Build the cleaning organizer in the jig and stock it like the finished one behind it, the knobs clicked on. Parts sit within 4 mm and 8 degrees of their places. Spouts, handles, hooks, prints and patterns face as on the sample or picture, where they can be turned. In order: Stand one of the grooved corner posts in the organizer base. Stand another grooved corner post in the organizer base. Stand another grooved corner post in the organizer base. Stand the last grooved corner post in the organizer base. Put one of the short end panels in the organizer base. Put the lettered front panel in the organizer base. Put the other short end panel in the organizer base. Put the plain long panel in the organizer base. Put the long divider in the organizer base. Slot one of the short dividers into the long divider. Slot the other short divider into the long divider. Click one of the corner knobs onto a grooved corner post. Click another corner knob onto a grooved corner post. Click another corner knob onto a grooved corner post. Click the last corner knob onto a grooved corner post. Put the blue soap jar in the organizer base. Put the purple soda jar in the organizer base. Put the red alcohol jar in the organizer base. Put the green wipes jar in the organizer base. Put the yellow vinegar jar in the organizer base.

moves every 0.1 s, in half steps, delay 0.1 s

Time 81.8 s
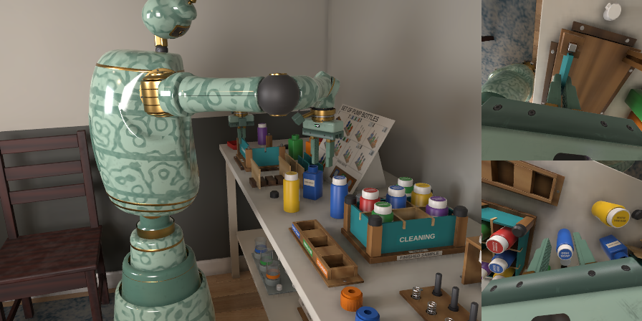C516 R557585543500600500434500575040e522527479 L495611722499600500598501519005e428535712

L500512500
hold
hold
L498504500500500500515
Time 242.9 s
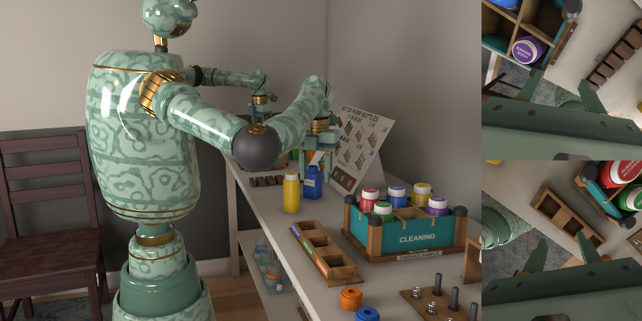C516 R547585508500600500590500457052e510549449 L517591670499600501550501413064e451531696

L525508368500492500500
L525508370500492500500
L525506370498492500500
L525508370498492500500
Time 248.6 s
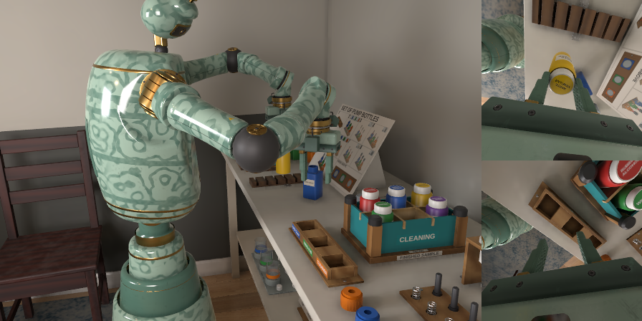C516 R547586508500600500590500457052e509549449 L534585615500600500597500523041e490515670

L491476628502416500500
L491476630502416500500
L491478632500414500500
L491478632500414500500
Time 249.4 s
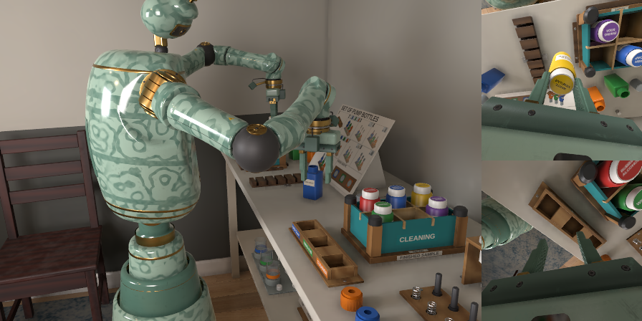C516 R547586508500600500590500457052e509549449 L530575669499600500510500599041e462509690

L492484610502428500500e474510512
L493488590500442500500e487510508
L496506558500462500500e495512505
L497520532502478500500
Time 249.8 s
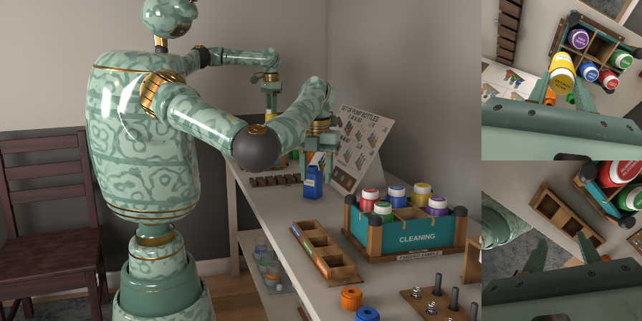C516 R547586508500600500590500457052e509550449 L528571692499600500460500592041e457512693

L498518512
hold
hold
hold
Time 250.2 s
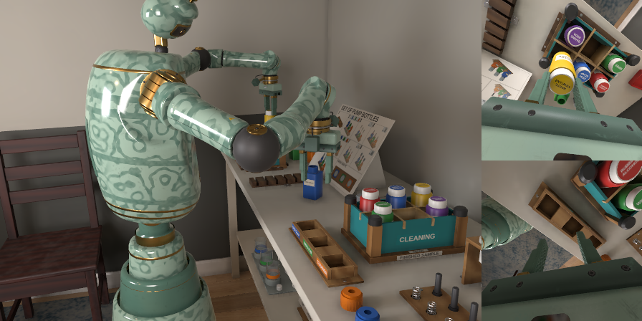C516 R547586508500600500590500457052e509549449 L528574696499600500452499587041e457513693

hold
hold
L500518500500500498500
L500536500498500498500
L498556500
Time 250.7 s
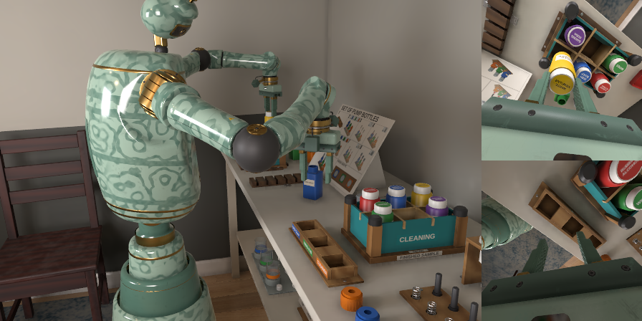C516 R547586508500600500590500457052e509549449 L528576696499600501452499588041e457514693

L500568500
L500576500
L500572500
L498560498
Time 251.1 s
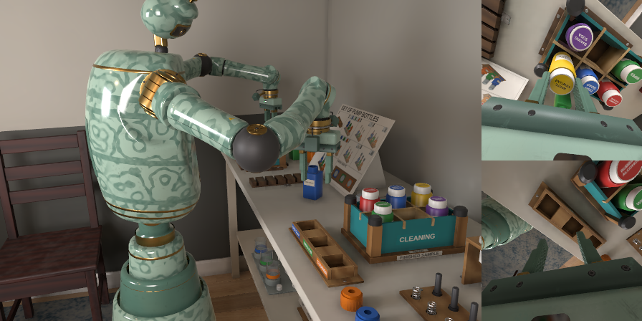C516 R547586508500600500590500457052e509549449 L528588696499600500452500588041e458519694

L498546498
L498532500
L500522500
L500510500
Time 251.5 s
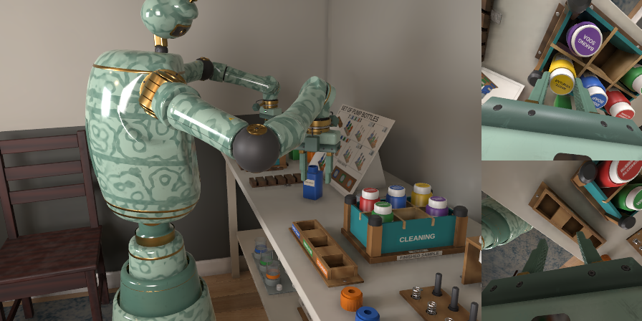C516 R547586508500600500590500457052e509549449 L528599696499600500452500588041e459524694

hold
L498502500
hold
L498504500500500500511
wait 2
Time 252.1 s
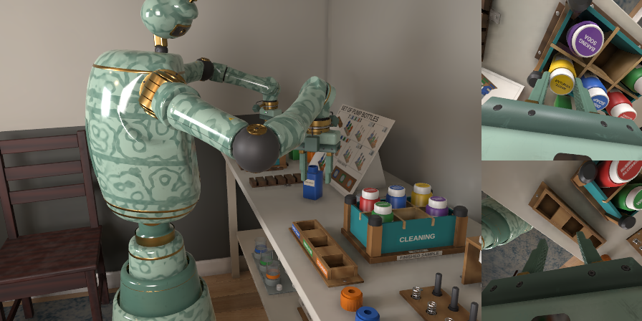C516 R547586508500600500590500457052e509549449 L528600696500600500452500588047e459524694

hold
R500502500500500500518 L500496500
L500476500
L495452495e490472503
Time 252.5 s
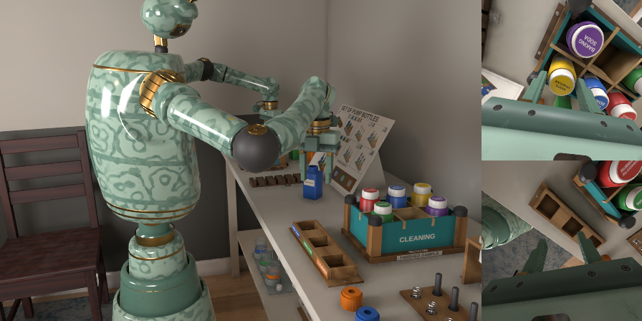C516 R548586508500600500590500457067e509550449 L528600696499600500452500588052e459524694

L474432468
L454422439
L440428425
L440440425500500502518
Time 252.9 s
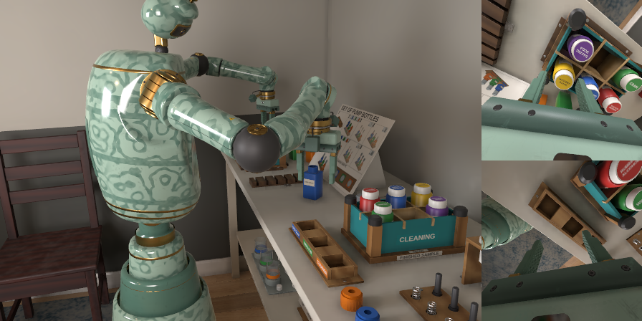C516 R548586508500600500590500457070e510550449 L523587689500600500452500588052e453518695

L452458440
L468472459
L483488479500500502500
hold
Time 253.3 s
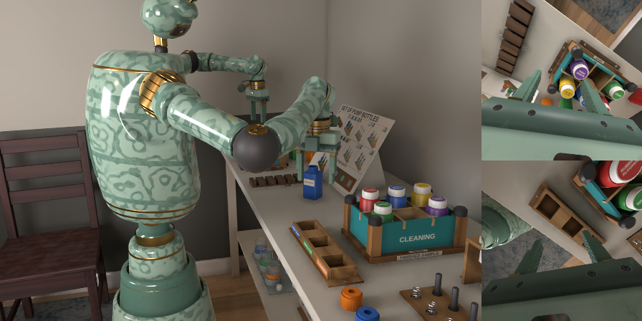C516 R548586508500600500590500457070e509550449 L514576677500600500452500588070e445516697

hold
hold
hold
hold
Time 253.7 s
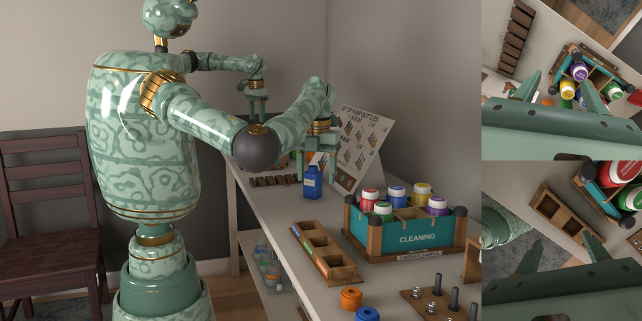C516 R548586508500600500590500457070e510550449 L513576676499600500452499588070e445516697

hold
hold
hold
hold
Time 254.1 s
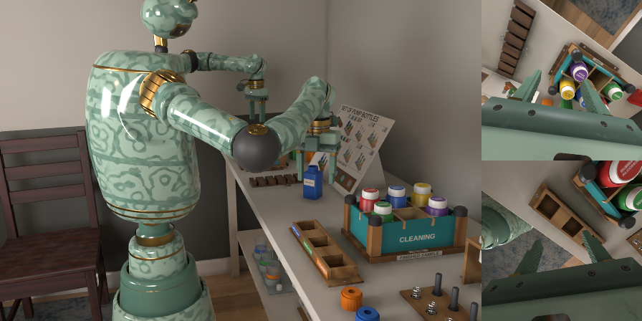C516 R548586508500600500590500457070e509550449 L513576676499600500452499588070e445516697

hold
hold
hold
hold
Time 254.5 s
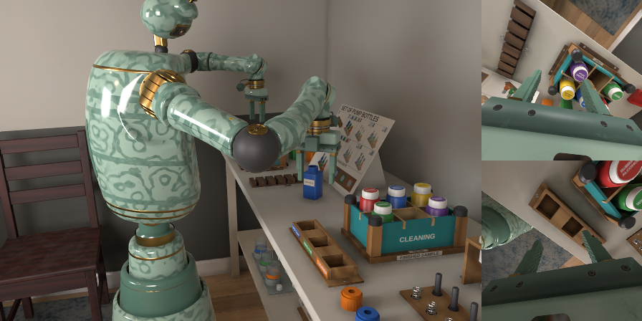C516 R548586508500600500590500457070e509550449 L513576676499600500452499588070e445516697

done
